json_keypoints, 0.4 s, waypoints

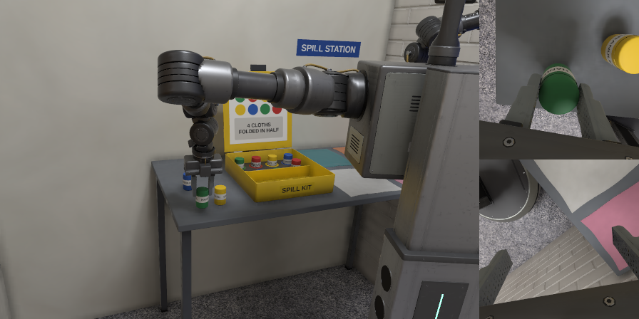R 409 -109 1102, 0 -1 -100, 100 -8 0, 110. L 170 591 872, 13 4 -99, 29 -96 0, 39. Base. Camera -846 469 1340, 94 1 -33, 2 -100 4
{"right": {"points": [409.7, -108.2, 1221.7, 344.6, -103.4, 1101.8, 474.1, -114.3, 1101.5]}, "left": {"points": [154.6, 586.1, 991.4, 178.8, 562.2, 872.6, 161.6, 618.8, 872.4]}, "base": [0.0, 0.0, 0.000]}

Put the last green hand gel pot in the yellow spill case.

{"right": {"points": [409.7, -108.6, 1221.7, 344.6, -103.7, 1101.8, 474.1, -114.9, 1101.5]}, "left": {"points": [173.2, 588.4, 1054.1, 196.6, 565.6, 935.3, 181.3, 619.6, 935.1]}}
